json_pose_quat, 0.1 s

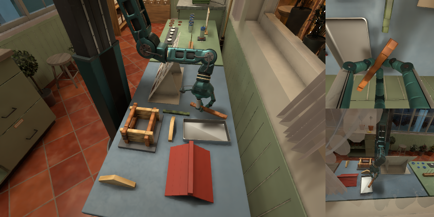R 461 20 96, 18 10 -98, 18 97 13, 20, tips 0 -23 153, 15 8 151, -13 8 152. Base. Camera 524 -578 666, -31 63 -71, 91 41 -3
{"arm": {"position": [0.461, 0.020, 0.096], "rotation": [0.083, 0.095, 0.990, 0.058], "gripper": 0.020, "thumb": [0.000, -0.023, 0.153], "index": [0.015, 0.008, 0.151], "middle": [-0.013, 0.008, 0.152]}, "base": [0.000, 0.000, 0.000]}

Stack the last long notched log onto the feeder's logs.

{"arm": {"position": [0.448, 0.002, 0.107], "rotation": [0.146, 0.260, 0.951, 0.080], "gripper": 0.006, "thumb": [0.000, -0.016, 0.151], "index": [0.013, 0.006, 0.150], "middle": [-0.011, 0.005, 0.151]}}
